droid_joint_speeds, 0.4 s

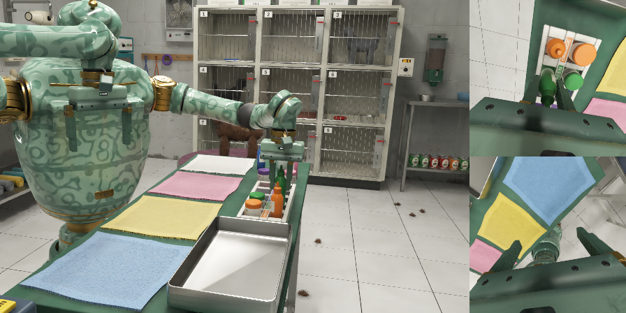R joints 133 35 -100 108 -99 110 -145, 453 -131 237, 0 0 -100, 0 -100 0, 110. L joints 85 42 -60 80 121 -131 25, 594 303 91, 1 -1 -100, -82 -58 0, 31. Torso joints 238. Base. Camera 1302 -501 430, -72 65 -24, 66 75 3

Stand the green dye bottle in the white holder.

[0.00, 0.00, 0.00, 0.00, 0.00, 0.00, 0.00, 0.00, -0.06, 0.00, 0.02, 0.00, -0.08, 0.06, -0.05, 0.74, 0.000, 0.000, 0.000, 0.000]
